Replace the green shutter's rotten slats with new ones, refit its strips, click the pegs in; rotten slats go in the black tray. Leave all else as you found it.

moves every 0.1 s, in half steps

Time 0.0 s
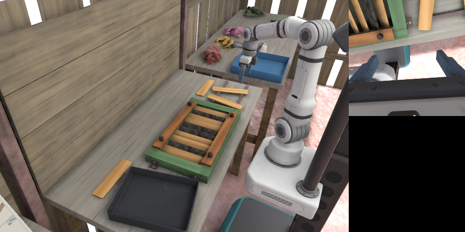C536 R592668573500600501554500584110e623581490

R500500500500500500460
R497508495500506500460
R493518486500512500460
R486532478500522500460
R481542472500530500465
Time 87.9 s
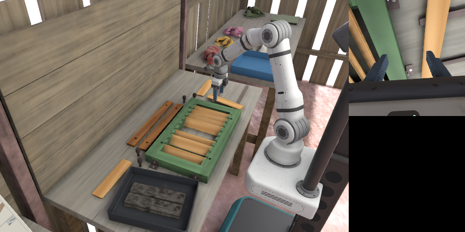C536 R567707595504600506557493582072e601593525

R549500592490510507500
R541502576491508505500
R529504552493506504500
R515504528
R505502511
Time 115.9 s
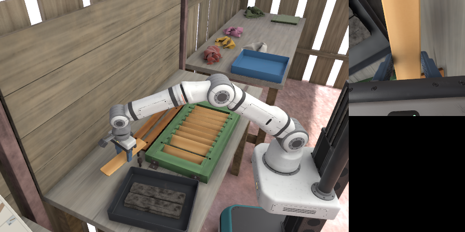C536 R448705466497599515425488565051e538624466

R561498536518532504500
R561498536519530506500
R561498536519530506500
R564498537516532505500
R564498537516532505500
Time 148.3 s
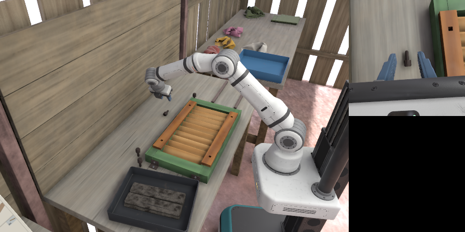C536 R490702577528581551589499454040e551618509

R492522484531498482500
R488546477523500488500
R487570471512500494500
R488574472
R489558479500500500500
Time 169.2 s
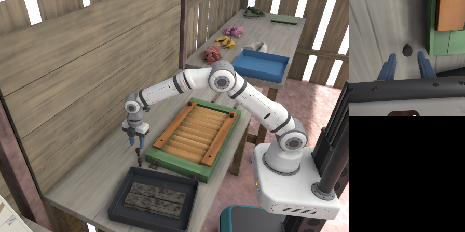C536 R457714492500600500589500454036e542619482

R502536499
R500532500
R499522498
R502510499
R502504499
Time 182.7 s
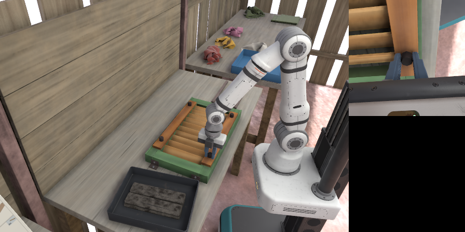C536 R539715475499600500589501454020e597584474

R500498500
R500496500
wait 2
R500496500500500500510
R500496500500500500508
hold
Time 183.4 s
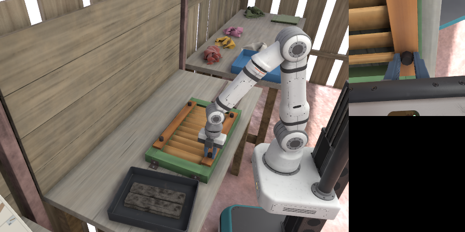C536 R539715475499600500589501454028e597584474

hold
hold
hold
R500492500500500500511
R500476500
R500448500
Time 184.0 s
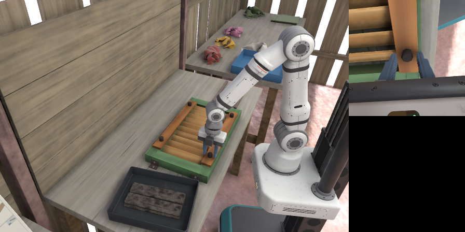C536 R539711475499600500589500454039e600583474

R500418500
R500398500
R500394500
R500410500
R500436500501500497500
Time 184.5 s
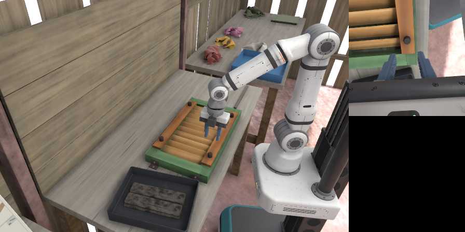C536 R539685475499600500589501455039e619581473

R500464500
R498486501
hold
hold
hold
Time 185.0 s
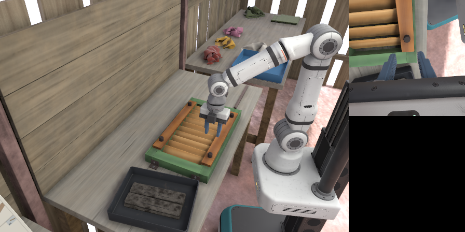C536 R539682475500600500589500455039e621581473

hold
hold
hold
hold
hold
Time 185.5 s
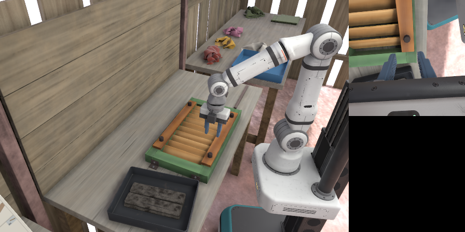C536 R539683475500600500589500455039e621581473

done
